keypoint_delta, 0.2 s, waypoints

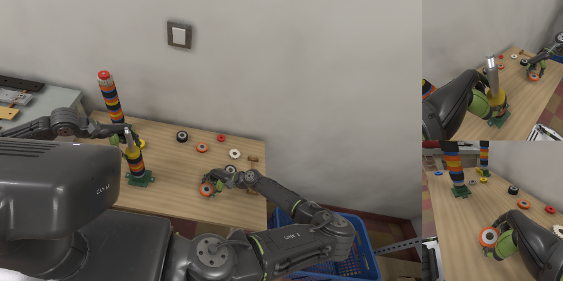R 92 836 385, -43 86 -26, -51 0 86, 32, tips 15 14 124, 15 78 125, 6 44 64, -10 41 57, -21 41 51. L -197 664 436, 42 87 -27, -54 0 -84, 28, tips 15 -16 124, 15 -75 126, 7 -45 63, -10 -42 56, -22 -42 51. Base. Camera 868, 10 79 60, 99 -13 0

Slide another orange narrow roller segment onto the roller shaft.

R486457503493501512507501486t501515498i501484497m500500499r499500500l500501500 L497499502494501492505501508t500510499i500489499m500500502r500500500l501501501
